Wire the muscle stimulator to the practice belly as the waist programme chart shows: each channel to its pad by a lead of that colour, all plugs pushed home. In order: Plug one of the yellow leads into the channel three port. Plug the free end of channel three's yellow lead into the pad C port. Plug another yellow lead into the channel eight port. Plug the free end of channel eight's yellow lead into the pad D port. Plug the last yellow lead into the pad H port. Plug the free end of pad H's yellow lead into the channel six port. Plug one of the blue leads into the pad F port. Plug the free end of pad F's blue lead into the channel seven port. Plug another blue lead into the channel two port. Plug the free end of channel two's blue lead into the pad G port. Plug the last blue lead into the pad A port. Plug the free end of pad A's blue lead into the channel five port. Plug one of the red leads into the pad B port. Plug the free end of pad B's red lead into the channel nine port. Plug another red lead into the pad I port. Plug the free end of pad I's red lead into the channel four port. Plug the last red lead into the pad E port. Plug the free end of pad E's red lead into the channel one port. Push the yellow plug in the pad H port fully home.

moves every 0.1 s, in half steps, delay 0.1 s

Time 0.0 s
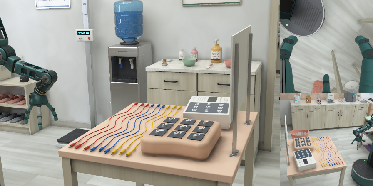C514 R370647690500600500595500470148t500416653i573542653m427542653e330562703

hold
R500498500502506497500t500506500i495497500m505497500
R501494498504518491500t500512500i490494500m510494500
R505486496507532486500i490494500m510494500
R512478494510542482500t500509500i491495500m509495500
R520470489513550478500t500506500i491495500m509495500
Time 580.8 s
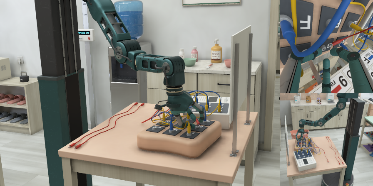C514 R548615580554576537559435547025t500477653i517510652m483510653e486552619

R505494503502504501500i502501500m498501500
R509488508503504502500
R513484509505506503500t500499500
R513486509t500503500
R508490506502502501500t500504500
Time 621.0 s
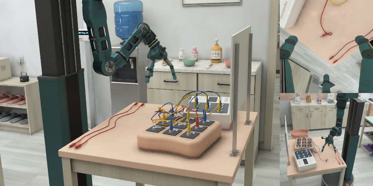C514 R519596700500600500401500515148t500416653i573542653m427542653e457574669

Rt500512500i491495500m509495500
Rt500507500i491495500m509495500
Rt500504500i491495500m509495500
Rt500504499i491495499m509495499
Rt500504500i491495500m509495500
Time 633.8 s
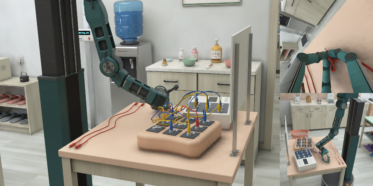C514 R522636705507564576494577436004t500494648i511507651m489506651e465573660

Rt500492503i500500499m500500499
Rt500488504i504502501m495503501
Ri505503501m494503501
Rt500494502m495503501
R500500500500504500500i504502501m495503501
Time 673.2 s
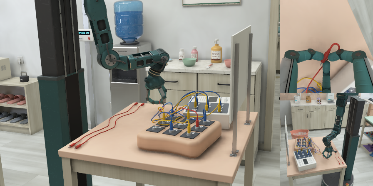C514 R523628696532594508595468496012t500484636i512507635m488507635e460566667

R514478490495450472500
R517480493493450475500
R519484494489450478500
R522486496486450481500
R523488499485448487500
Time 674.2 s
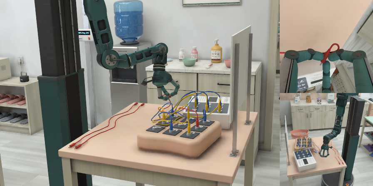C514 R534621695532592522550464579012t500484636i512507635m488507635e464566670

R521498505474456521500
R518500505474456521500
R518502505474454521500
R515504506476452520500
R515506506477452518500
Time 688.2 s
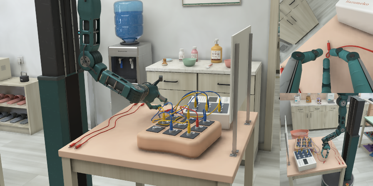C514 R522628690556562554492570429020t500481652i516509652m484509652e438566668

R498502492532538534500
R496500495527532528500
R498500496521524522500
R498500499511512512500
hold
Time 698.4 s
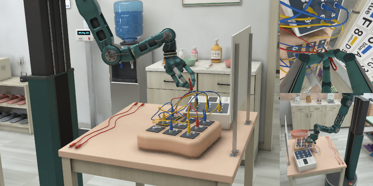C514 R549594634548567443545426451001t500497648i510506652m490506652e467561666

R505526503508502513500
R509540504513504516500
R513546509515504517500
R514546515513504516500
R512542518511502512500
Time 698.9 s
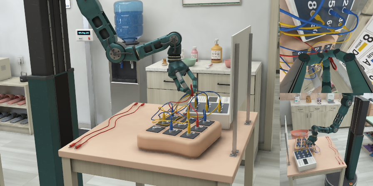C514 R551603636537577448552436443001t500497648i510506652m490506652e475557664

R509538518
R507534515503500502500
R503526509
R502512504
hold
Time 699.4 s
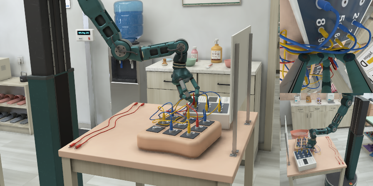C514 R553612639533581451554441440001t500497648i510506652m490506652e478556665

hold
hold
R499502502498500499500
R498506503
R499508502
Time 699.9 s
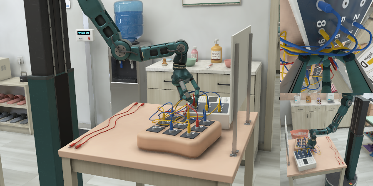C514 R553612640534580451554441440001t500497648i510506652m490506652e478556665

R500510500
R500510500
R500508500
R500508500
R500506500
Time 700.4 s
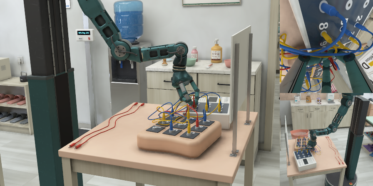C514 R553614640534580451554441440001t500497648i510506652m490506652e478556665

hold
hold
R498504499
Rt500504498i482490489m518490489
R501506498
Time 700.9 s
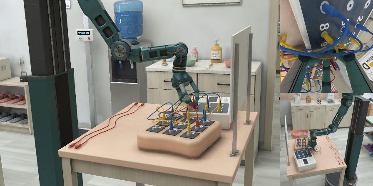C514 R553615640534580451554440440001t500497648i510506652m490506652e477556665

R501508498
R500506500500500500500
R498506499
hold
hold
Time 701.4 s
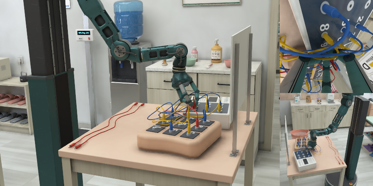C514 R553615640534580450554440441000t500498647i510506652m490506652e477556665

hold
R500508500t500504498i481489488m519489488
R501510498
R499512497
Rt500503498i480489487m520489487
R498506499
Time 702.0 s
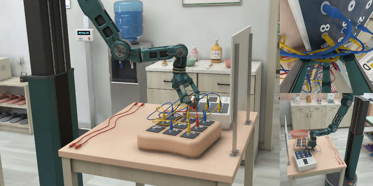C514 R553616640534580450554440441000t500500647i510506652m490506652e477556665

hold
hold
R498508499
hold
R498510499
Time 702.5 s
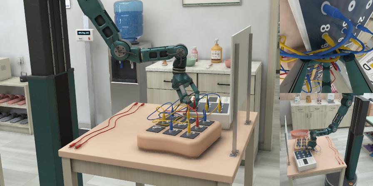C514 R553616640534580450553440441000t500500646i510506652m490506652e477556665

hold
R499510497
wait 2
R499508497
R499506497m519489488
Rt500497501i486492491m514492492
Rt500489504i497498497m503498497
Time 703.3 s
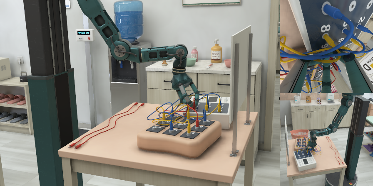C514 R553617640534580450554440441000t500500646i510506652m490506652e477556665

Rt500483506i504503500m495503500
Rt500485505i506503500m495503500
R501504498t500491503i506503501m494503501
R501498498t500495501i505503501m495503501
R503492495499504494500t500492502i507504501m496502501
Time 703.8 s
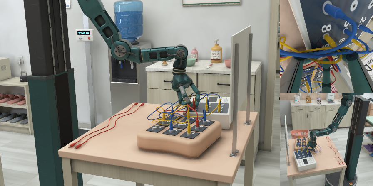C514 R553617640534580451554440440018t500484652i516509652m484509652e477556665

R508484491498510489500t500492501
R511480488497512486500t500494501i506503500
R511480488496512488500t500503500i499499500m503498500
R506488492t500506500i496498500m505497500
R504494498498502496500t500504500
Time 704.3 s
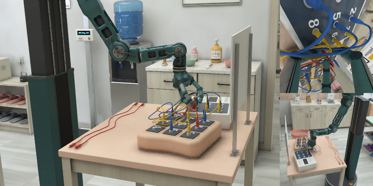C514 R555613637536576446543435437026t500477654i519511653m484509653e476557665

Rt500501499i495497500m505497500
Ri495497500m505497500
R502498497500500500500i495497500m505497500
Ri495497500m505497500
Ri495497500m505497500
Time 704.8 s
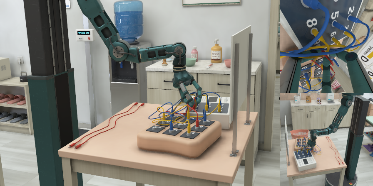C514 R555613637537575446542434438016t500476654i513507653m491505653e476557665

Ri495497500m505497500
Ri495497499m505497499
Ri495497499m506497499
Ri495497499m502499499
Rt500507497i495497497m506496496
Rt500513495i488493492m514492491
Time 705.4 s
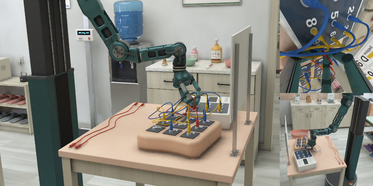C514 R555612637537575446542434438009t500476653i507504653m495503653e476557665

Rt500519492i481489487m520488486
Rt500519492i481489486m520488485
hold
hold
hold
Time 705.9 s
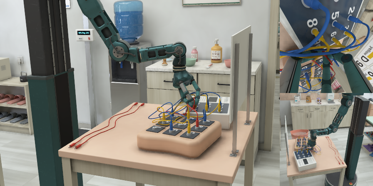C514 R555613637537576446543435438005t500478653i506503652m497502652e476557665

R505502496
R505506496
R503510495
R503516495
R505522493i481489487
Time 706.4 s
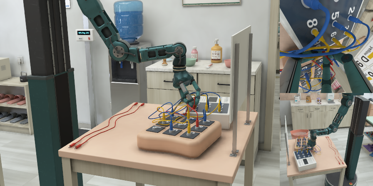C514 R555613637537576446542434438005t500479653i507504652m497502652e476557665

R507526493
R507530493
R506534492
R506534492
R506530495
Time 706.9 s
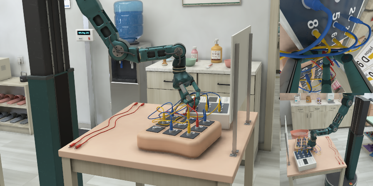C514 R555615637537575446542434437005t500479652i506504652m497502652e477556664

R506516495
R506508495
R506508495
hold
R505508496
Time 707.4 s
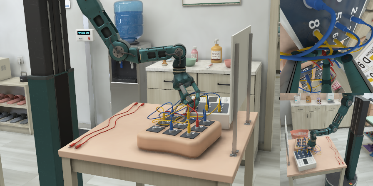C514 R555615637537576446543435437005t500479652i506503652m497502652e476557665

hold
Ri482490487m519489486
Rt500513495i488493491m512493491
Rt500507498i500500497m498501497
Rt500503500i509505500m488507500
Ri511506501m486508501
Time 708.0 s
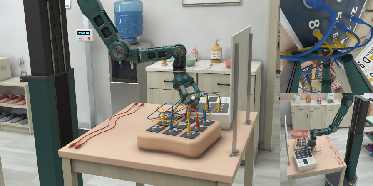C514 R555615637537576446543435437007t500479652i507504651m495503651e476557665

Ri510506501m487508501
R505500496i505503501m494504501
R498482506i501501500m499501500
R490462518t500502500
R485448526t500503500m501499500
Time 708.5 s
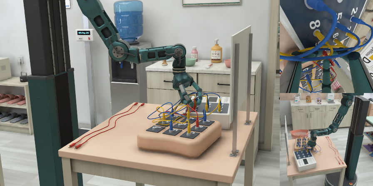C514 R554612638537575446542434438023t500481653i517510652m483510652e474558666

R481442528t500501500
R482438526t500499500
R482442522t500499500
R491464513
hold
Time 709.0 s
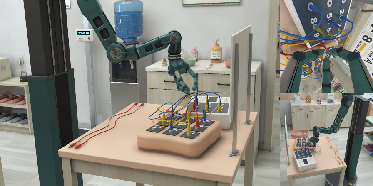C514 R550597645538575446542434438021t500481652i517510652m484509652e472559668

hold
hold
hold
hold
R483490479491492496500
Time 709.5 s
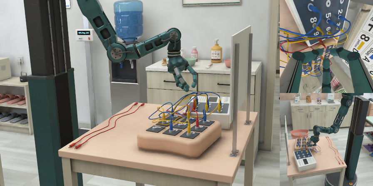C514 R550597645537575446542434438021t500481653i517510652m484509652e472559668

R465478456480482494500
R442474433470474494500
R427472420464468499500
R413480411463466508500
R407490409461464517500
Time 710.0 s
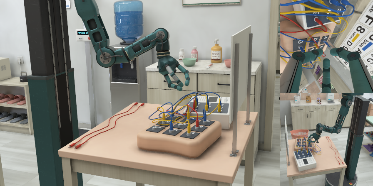C514 R537591630551561440551422464021t500481653i517510652m484509652e453565666

R402504413465466527500
R399514418467468533500
R395524423473468539500
R391532429476468542500
R387538439480470542500
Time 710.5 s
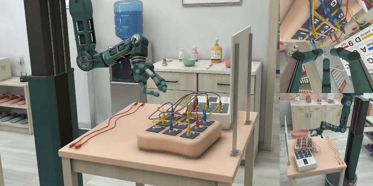C514 R511593607555559441576435505021t500481653i517510652m484509652e434567670

R386542447484472545500
R384544456487470547500
R383546465490470546500
R379546474490468546500
R377546480491468548500
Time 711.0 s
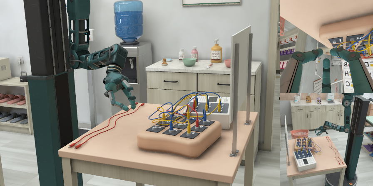C514 R480605596544573447589471536021t500481653i517510652m484509652e425565682

R375542491493468551500
R375538498494466554500
R375534508494466557500
R377530517495466560500
R386524528497464564500
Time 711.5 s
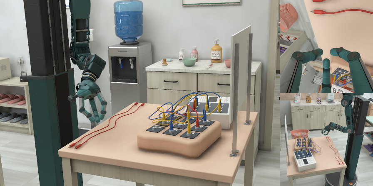C514 R447615595521586454576515563021t500481653i517510652m484509652e428562697

R396516535497464564500
R420508535499466558500
R445502530499466550500
R470498518497470539500
R488496511495476528500
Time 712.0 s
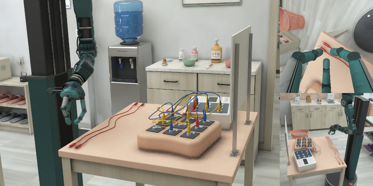C514 R424618603490589455536546582021t500481653i517510652m484509652e435558708

R497496505497486515500
hold
hold
hold
B504500500
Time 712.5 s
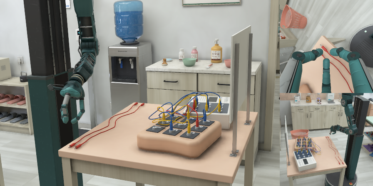C514 R423617604486587452524550583021t500481653i517510652m484509652e435557710

B516500500
B531500500
B538500500
B533500500
B518500500
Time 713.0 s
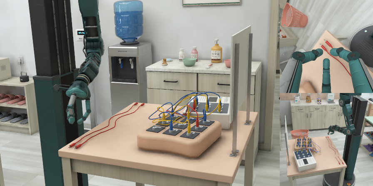C514 R435617599486587452524550583021t500481653i517510652m484509652e448557704

hold
hold
hold
hold
hold
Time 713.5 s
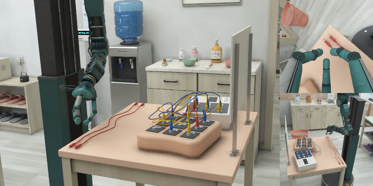C514 R436617599487587452525550583021t500481653i517510652m484509652e449557704

hold
R501500498
hold
hold
hold
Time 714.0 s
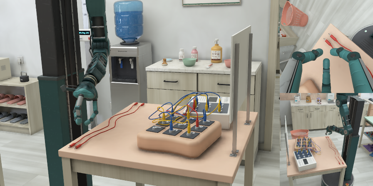C514 R437617598486587452524550583021t500481653i517510652m484509652e449557704

R504504498
R504516498e500514500
R500528500e500530500
R497536501e499540502
R499532502e499534502
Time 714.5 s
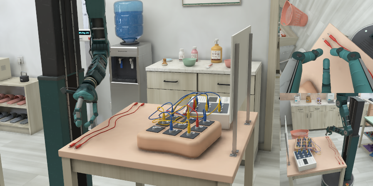C514 R437621598486587452524550583021t500481653i517510652m484509652e449562704

R500518500e499518502
hold
hold
R496514485497512501500
R490526466493524503500
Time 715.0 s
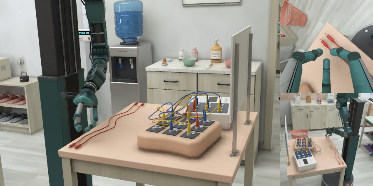C514 R437625598486587452525550583021t500481653i517510652m484509652e448565702

R488530455489528505500
R489538456489526505500
R495542465492520504500
R501532481496508502500
R505520493496496502500
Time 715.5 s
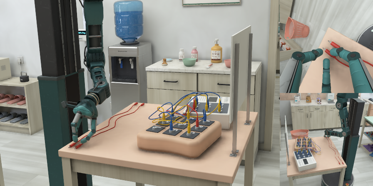C514 R435634588473582450539557572021t500481653i517510652m484509652e444571688

R511510498489486505500
R517506497484480509500
R518508498479480510500
R516510499474484509500
R509512501475494507500
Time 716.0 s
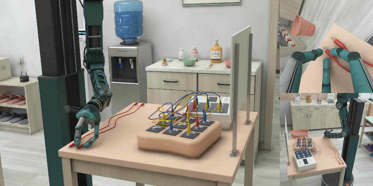C514 R438636586475573436526569568020t500481653i516509652m484509652e443570689

R502512504481502506500
Rm498501501
Rt500501500
R498512499t500504498i498499499m503498499
Rt500507497i493496497m507496497
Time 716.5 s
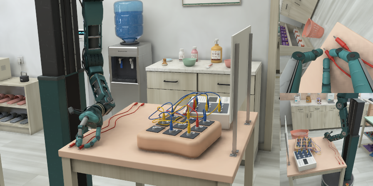C514 R438637587473564428523577559018t500482653i515509651m485508651e442571686

R498512499t500509496i491495496m510494496
R497510501t500504498i496498498m504498498
R497510501t500504498i494497497m506497497
R497512501t500499501i497498499m503498499
Rt500501500i494497498m506497498
